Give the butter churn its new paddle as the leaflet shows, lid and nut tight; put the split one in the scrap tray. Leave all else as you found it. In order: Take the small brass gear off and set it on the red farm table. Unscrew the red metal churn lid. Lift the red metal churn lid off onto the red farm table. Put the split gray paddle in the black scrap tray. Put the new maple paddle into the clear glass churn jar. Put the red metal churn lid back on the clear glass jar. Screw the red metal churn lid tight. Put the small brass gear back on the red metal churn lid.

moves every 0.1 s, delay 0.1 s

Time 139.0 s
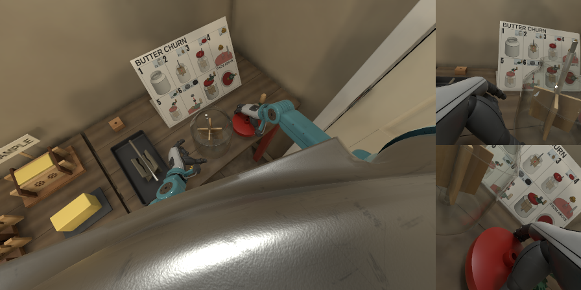C565 R532675356501600502438499578096t516479618i522615618m505613621e578603278 L476661318551567554573500431072t515512623i515395623m506457574e434609215

R500462500504497498500
R500457500503495498500t499550507m501479502
R499455499502493498500e514493503
R498454499501492499500
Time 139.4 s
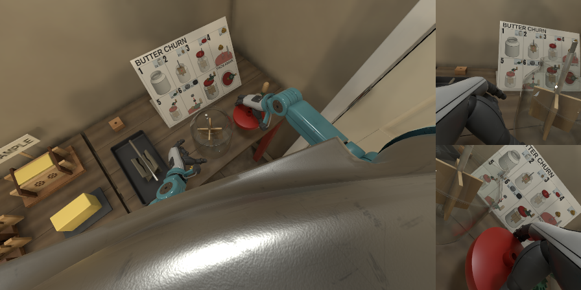C565 R532658356504600507433497575096t516479618i522614618m505613621e584602275 L476661318551567554573500431072t515512623i515395623m506457574e434609215

R497454499500492500500
R495454499500492500500
R488458497500492500500
R481462494500492500500
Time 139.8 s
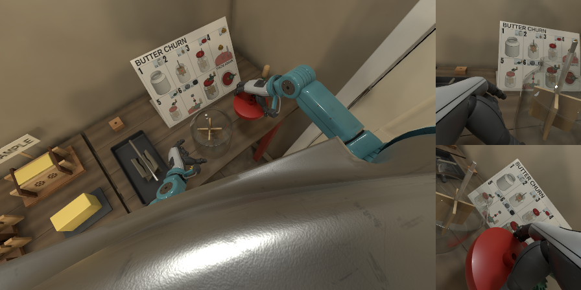C565 R530639356503600509425497566096t516479618i522614618m505613621e590598279 L476661318551567554573500431072t515512623i515395623m506457574e434609215

R474468493500492500500
R470473493500493500500
R472478493500494500500
R476482494500495500500
